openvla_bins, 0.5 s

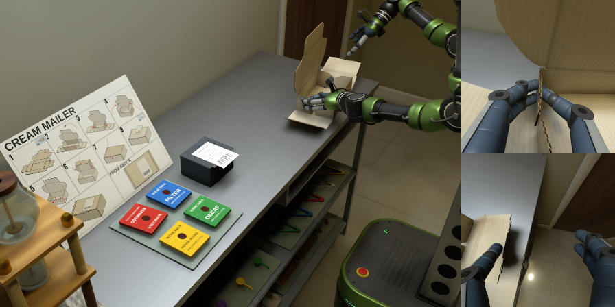R 484 -430 1896, -54 46 71, 33 -65 68, 109, tips 0 -64 146, 12 63 147, -12 63 147. L 264 -182 1662, -76 -2 65, 57 -52 64, 0, tips 0 8 144, 12 -5 147, -12 -6 145. Base. Camera 891, 0 -80 -59

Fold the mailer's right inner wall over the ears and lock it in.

105 139 168 122 95 123 222 128 128 128 128 128 128 128 128 128 128 128 129 128 128 128 0 128 128 128 128 128 128 128 128 128 128 128 128
